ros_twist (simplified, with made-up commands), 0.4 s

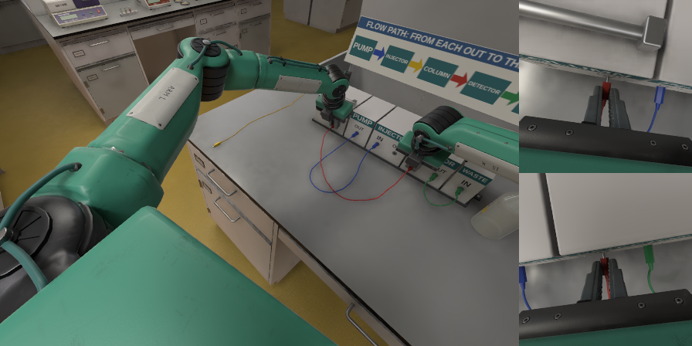R 775 -58 62, 40 -9 -91, -22 -98 0, 10. L 834 216 62, 41 -9 -91, -21 -98 0, 10. Base. Camera 121 46 574, 54 38 -75, 57 -82 0

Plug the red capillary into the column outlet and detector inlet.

right_twist: {linear: {x: 0.043, y: -0.010, z: 0.000}, angular: {x: -0.01, y: -0.07, z: 0.00}}
right_gripper: {position: 0.000}
left_twist: {linear: {x: 0.044, y: -0.011, z: 0.001}, angular: {x: -0.01, y: -0.07, z: 0.00}}
left_gripper: {position: 0.000}
cmd_vel: {linear: {x: -0.002, y: 0.000}, angular: {z: 0.002}}
